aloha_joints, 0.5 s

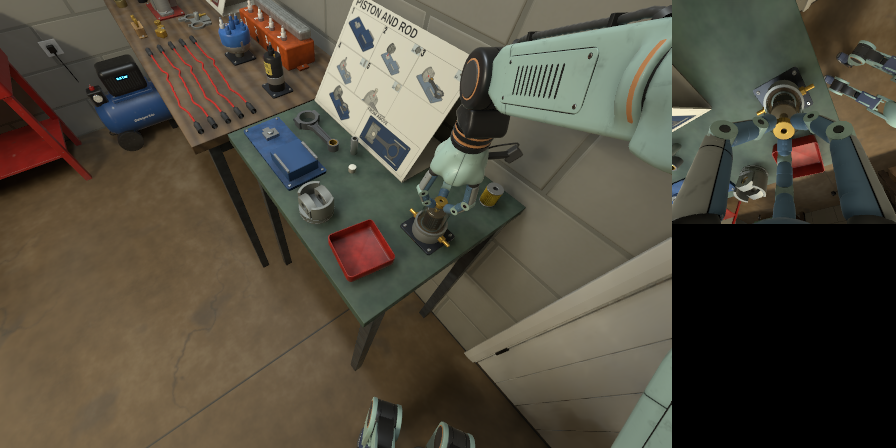R joints -19 17 93 -4 60 -154, 458 158 114, 0 0 -100, -100 8 0, 19, tips 0 -18 145, 16 8 146, -15 9 146. Torso joints 194. Base. Camera 44 233 580, 52 18 -83, 33 -94 0
[-0.334, 0.291, 1.628, -0.071, 1.051, -2.694, 0.13, 0.000, -0.018, 0.145, 0.016, 0.008, 0.146, -0.015, 0.009, 0.146, 0.194, 0.000, 0.000, 0.000]

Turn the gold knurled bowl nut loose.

[-0.335, 0.291, 1.622, -0.071, 1.056, -2.694, 0.17, 0.000, -0.021, 0.146, 0.019, 0.010, 0.146, -0.018, 0.011, 0.146, 0.194, 0.000, 0.000, 0.000]
